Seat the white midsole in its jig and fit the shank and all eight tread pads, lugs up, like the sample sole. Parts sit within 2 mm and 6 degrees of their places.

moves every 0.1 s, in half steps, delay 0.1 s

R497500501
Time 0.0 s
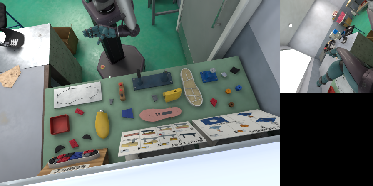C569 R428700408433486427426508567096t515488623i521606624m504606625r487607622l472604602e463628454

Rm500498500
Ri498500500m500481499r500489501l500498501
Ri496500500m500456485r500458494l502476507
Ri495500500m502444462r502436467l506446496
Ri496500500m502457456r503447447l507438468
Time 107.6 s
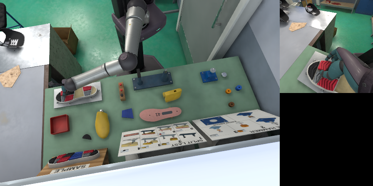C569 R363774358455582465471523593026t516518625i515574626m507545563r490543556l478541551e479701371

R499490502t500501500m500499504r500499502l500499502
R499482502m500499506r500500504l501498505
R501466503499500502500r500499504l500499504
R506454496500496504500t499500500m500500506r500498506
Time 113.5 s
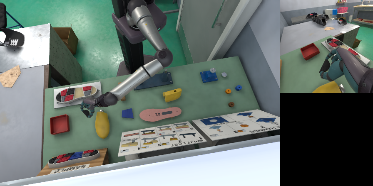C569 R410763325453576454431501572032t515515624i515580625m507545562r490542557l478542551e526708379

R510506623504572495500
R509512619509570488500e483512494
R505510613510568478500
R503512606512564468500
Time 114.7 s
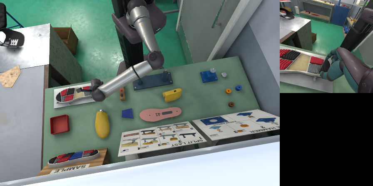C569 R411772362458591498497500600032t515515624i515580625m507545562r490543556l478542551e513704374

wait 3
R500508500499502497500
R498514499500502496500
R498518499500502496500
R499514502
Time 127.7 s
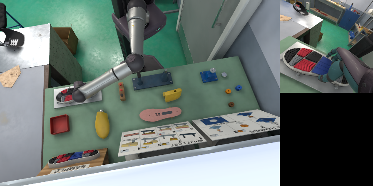C569 R387773358471596495481500598050t515503625i515591625m507545563r490543556l478542551e488702370

R503448520494486521500m500500507r500498504l500499503
R505446532492476533500t500499500m500500506r500497504l501498506
R505438543487466540500m500500505r500498504
R505428551484460543500e618482521
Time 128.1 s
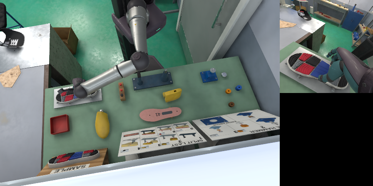C569 R387764361460591488472500596050t515502625i515591625m507544571r490540561l478540556e502699371

R502420558483456541500m500500502l500500502e608466525
R502418558485456535500r500500502
R500422558486458525500
R499436549492464516500
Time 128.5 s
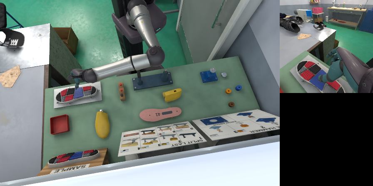C569 R387751369448579467448501585050t515502625i515591625m507544574r490539565l478539559e516689375

R499452538494474511500r500501501
R498468523498482506500
hold
hold
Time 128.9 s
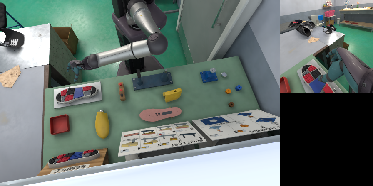C569 R387743374449574456435500576050t515502625i515591625m507544574r490540566l478539559e514673379

R500498504
hold
hold
hold
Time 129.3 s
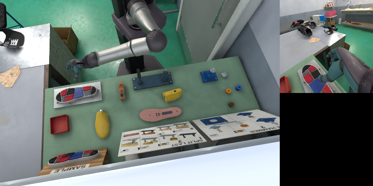C569 R387742374450574456434500575050t515502625i515591625m507544574r490540566l478539559e514673379

hold
hold
hold
hold
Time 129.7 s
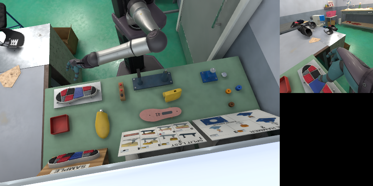C569 R387742374450574456434500576050t515502625i515591625m507544574r490540566l478539559e514673379

hold
hold
hold
hold
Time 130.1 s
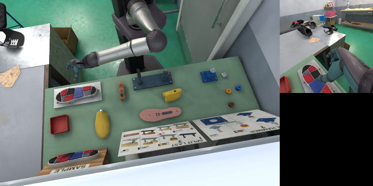C569 R387742374450574456434500576050t515502625i515591625m507544574r490540566l478539559e514673379

done
